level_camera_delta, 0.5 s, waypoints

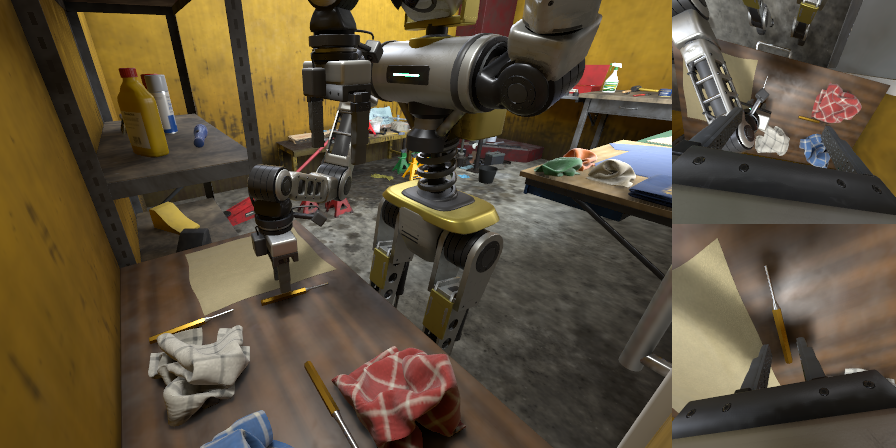R -118 399 523, 0 100 0, 41 0 -91, 36. L -2 125 500, 0 100 0, 52 0 -85, 110. Base. Camera 1269, -1 46 89, 100 2 0

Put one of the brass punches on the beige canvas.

R500511500500500500500 L500500500 B500500500
